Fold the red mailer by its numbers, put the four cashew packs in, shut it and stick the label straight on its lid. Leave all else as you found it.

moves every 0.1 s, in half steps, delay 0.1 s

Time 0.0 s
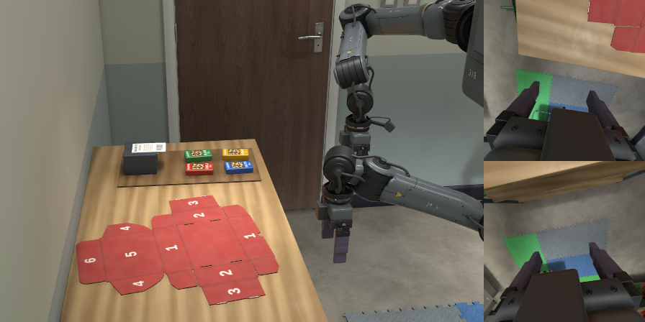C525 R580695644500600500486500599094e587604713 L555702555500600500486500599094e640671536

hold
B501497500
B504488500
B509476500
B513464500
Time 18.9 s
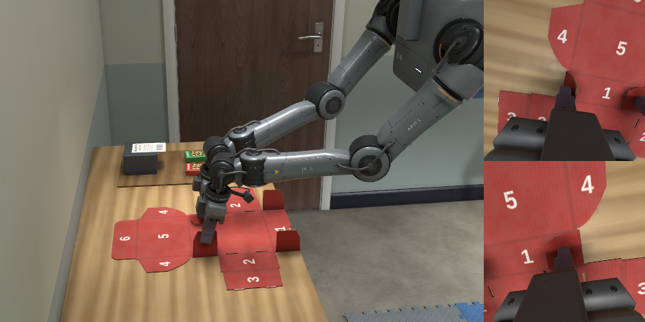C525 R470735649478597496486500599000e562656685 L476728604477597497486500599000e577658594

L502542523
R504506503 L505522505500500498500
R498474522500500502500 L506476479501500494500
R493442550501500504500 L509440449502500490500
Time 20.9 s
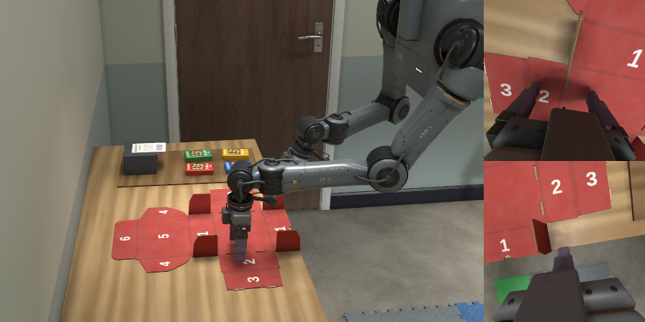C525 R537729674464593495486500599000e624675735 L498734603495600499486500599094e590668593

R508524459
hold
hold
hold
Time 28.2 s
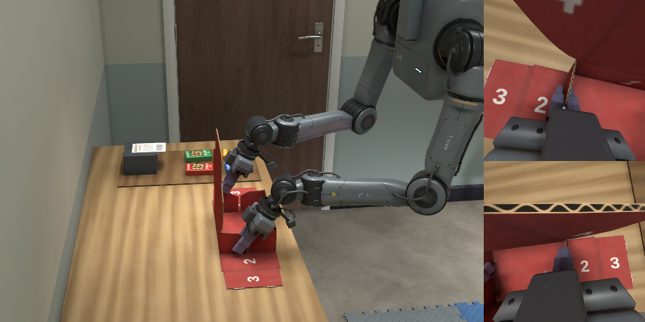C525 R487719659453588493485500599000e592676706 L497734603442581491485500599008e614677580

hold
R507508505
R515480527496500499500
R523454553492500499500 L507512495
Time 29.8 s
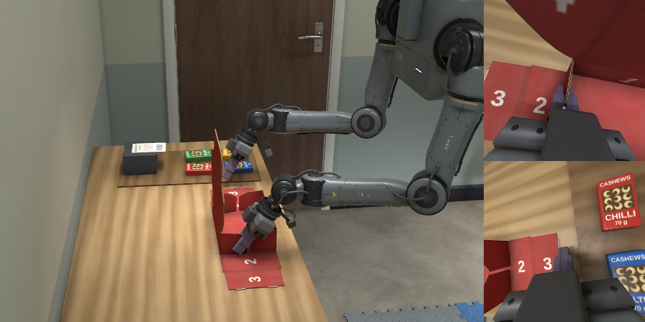C525 R486730704451584475485521597000e599676695 L497734603442581491485500599007e614677580

hold
hold
R504500503
R507502505
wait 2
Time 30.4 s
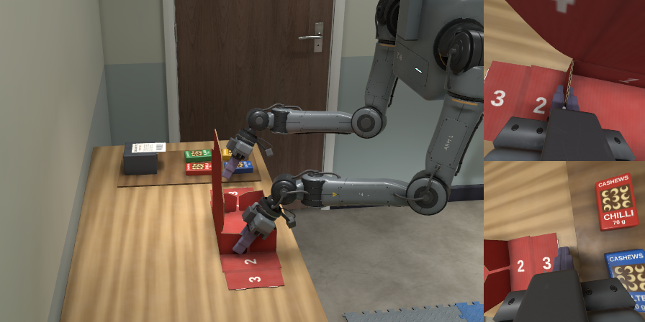C525 R487730704452584475485520597000e599676695 L497734603442581491485500599007e614677580

R502504498 L506510499
R507516493500504498500 L504498499506498501500
R513528486 L504486499512498502500
R512522478 L500484500
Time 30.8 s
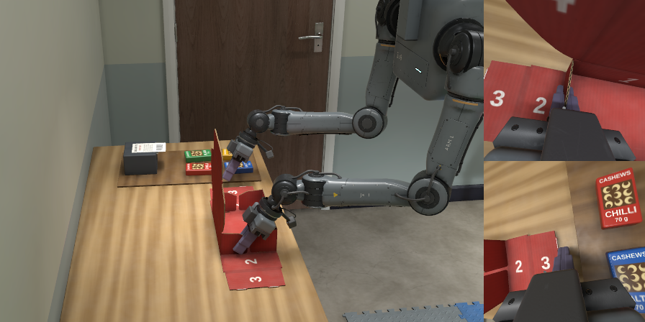C525 R488733703452584476487520597000e601677695 L498733603442581494484496599007e616677581

R505504474500502500500 L498494500
R499488482 L496504499498500500500
R502478488 L500510500496502499500
R504456478e509502498 L501512504494502499500
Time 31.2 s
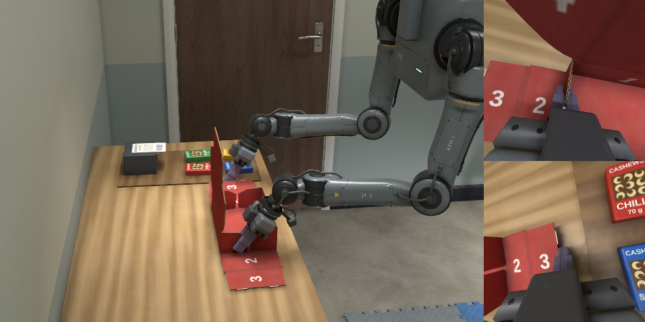C525 R489732699452584476488520597000e603677694 L498734602442581494484497599007e615677581

R504434466e510502500 L501514504494500501500
R505424452e512502502 L501510504496500501500
R505424438500500500540e510502502 L504512503
R508432426504500501540e510506522
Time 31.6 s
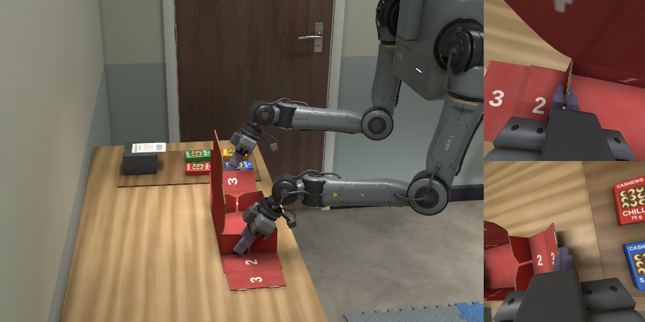C525 R490716689452584477488520597000e606677695 L498734603442581491484499599007e614677580

R508440414509498504540
R511456408515498505540
R514476415517500505540
R511494451511500504540
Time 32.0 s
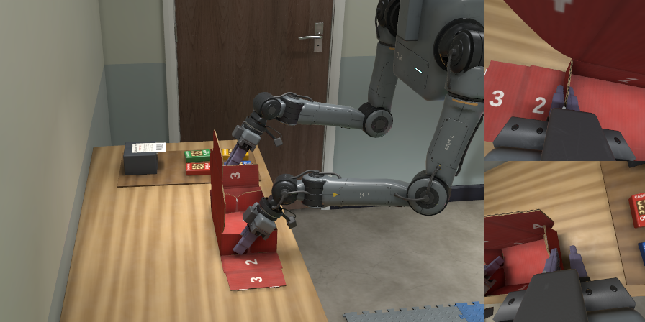C525 R492706670449585486487509599037e602678712 L498734603442581491484499599007e614677580

R505500485504500501538
hold
hold
R502500500
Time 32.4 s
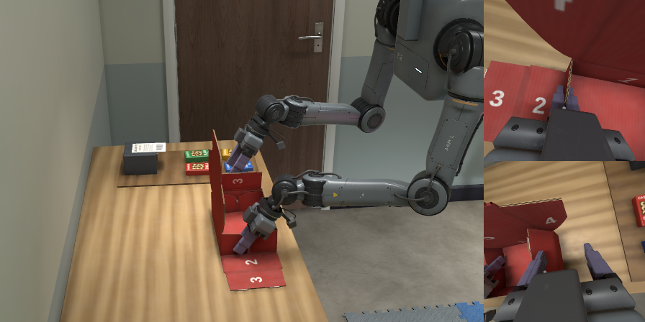C525 R493706668449585487487507599075e601678715 L498734603442581491484499599007e614677580

R503502496502500500500
R504518476508500501500
R506536458512498502500
R506554458510500502500
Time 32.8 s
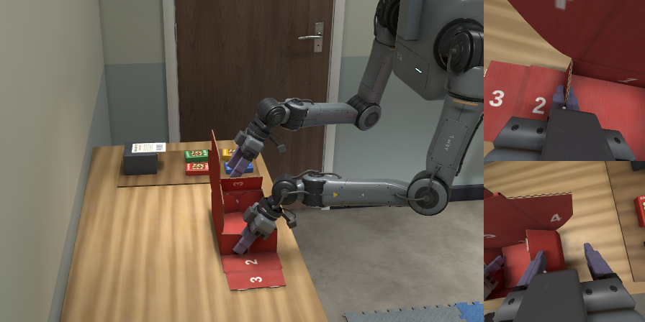C525 R493709663448585491487502599075e595676720 L498734603442581491484499599007e614677580

R504562468
R502564480
R498562487
R496562497
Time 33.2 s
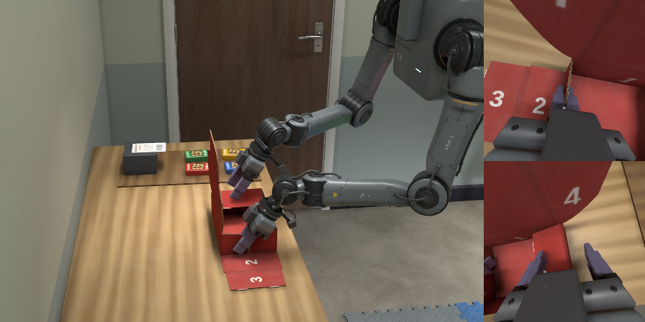C525 R493722658447585493487500599075e592676720 L497734603441581491484499599007e614677580

R495556505502500498460
R494544513514500501460
R494530519524500504460
R496514520520500504500
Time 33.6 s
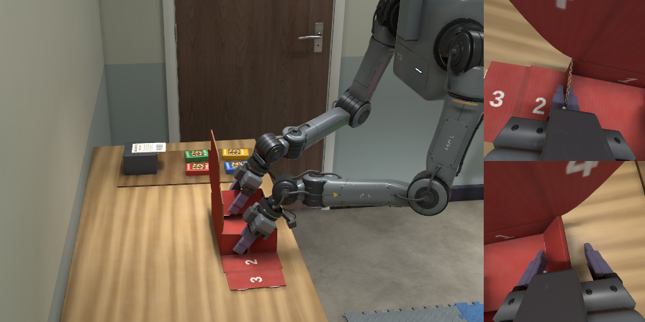C525 R492732659446584500487491599070e587674720 L497734603441581491484499599007e614677580

R498502512508500501460
R499496504500500500460
R499494504500500500472
hold
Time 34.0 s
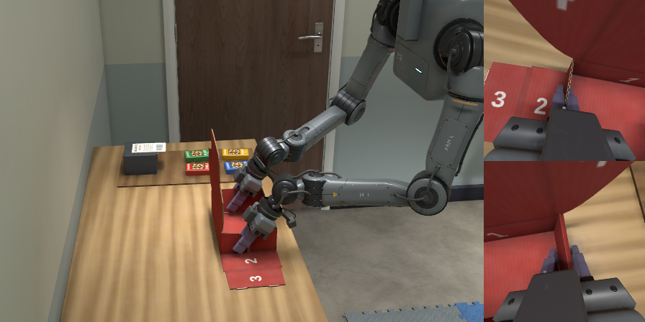C525 R492732661446584502486489598021e586674721 L497734603441581492485499599007e614677580

hold
hold
hold
hold
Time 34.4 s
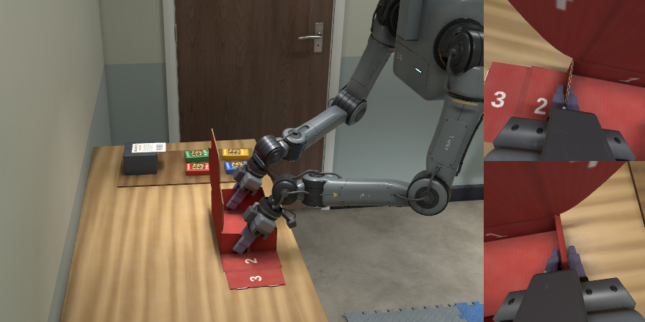C525 R491732661446584501486489598019e587674721 L497734603441581492485499599007e615677580

R500500500504502503510
R500498500504502503503
hold
hold
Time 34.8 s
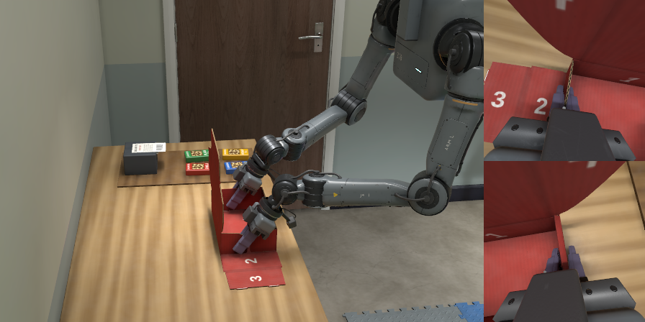C525 R491731661446584502486489598018e587674721 L497734603441581492485499599007e615677580

hold
R500500502502502500489
R501498504502502500500
R502500500
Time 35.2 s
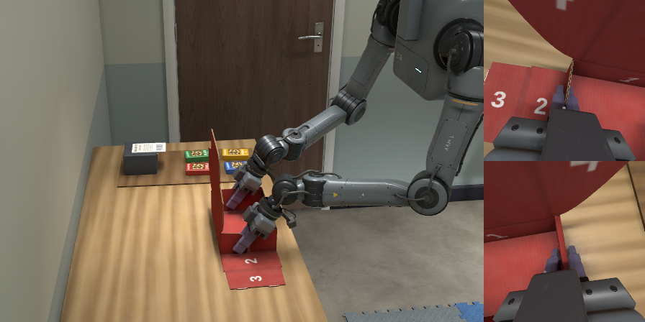C525 R491731661446584502486489598019e587674721 L497734603441581492485499599007e615677580

hold
R502502500504502501495
hold
hold
